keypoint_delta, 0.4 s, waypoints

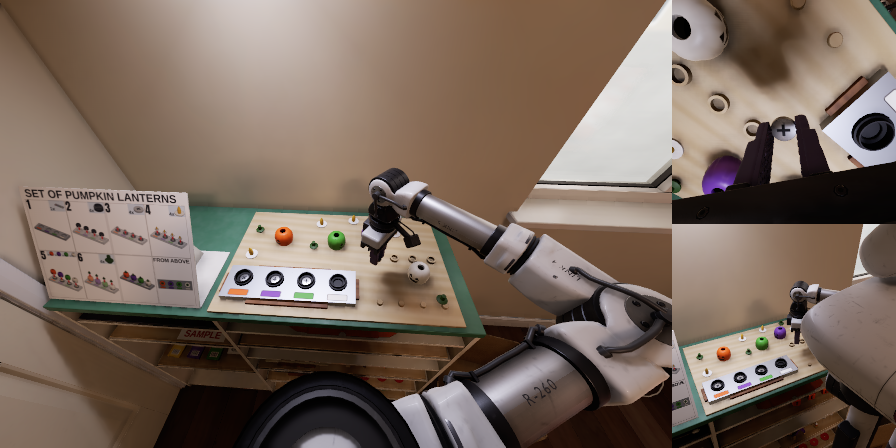R 112 486 391, 2 100 0, -63 1 -78, 23. Base. Camera 1451, 0 68 73, 100 0 0

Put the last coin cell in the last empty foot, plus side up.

R410506462493501492505500507 B500500500
